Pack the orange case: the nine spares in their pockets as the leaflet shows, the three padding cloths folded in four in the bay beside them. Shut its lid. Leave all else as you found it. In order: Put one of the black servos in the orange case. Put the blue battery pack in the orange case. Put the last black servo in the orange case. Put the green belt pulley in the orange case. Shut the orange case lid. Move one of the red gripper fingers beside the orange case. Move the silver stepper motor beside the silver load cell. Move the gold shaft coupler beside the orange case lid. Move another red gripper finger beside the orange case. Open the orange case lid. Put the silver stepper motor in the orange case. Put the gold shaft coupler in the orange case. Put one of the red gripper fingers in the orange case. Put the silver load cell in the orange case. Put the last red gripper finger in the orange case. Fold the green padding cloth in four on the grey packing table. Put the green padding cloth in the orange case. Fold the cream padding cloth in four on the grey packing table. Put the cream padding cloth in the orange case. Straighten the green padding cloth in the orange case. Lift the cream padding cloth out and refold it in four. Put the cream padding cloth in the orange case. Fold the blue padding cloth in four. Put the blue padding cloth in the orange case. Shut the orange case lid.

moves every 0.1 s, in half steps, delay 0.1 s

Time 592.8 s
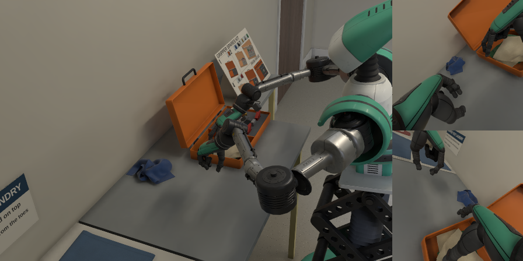C531 R514736618497599486405493469096t515489623i524605625m506605625r490540566l478539560e613686673 L498725565500600501581500442026t515473624i523432625m506433625r490460566l479461560e537674467

R512500492500464500500e496492499
R512500492498464501500
R512502492496462501500
R514504493496462501500
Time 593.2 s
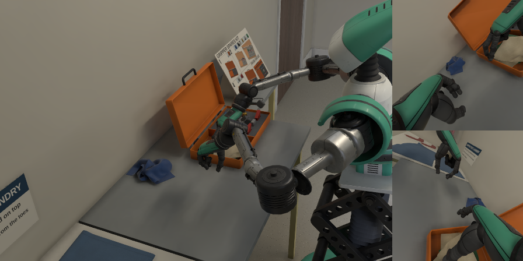C531 R517736616500599485416491446096t515489623i524605625m506605625r490540566l478539560e613685673 L498725565500600501581500442026t515473624i523432625m506433625r490460566l479461560e537674467

R514504493496464499500 L500498500
R514504493497464499500
R514506491498464501500
R512504492496464501500
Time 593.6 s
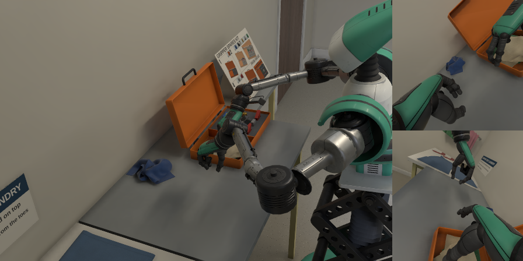C531 R520737615504598483433490427096t515489623i524605625m506605625r490540566l478539560e611687672 L498725565500600501581500442026t515473624i523432625m506433625r490460566l479461560e537674467

R512506492496464499500
R511508494496468499500
R511512494498474501500
R507518495498482501500
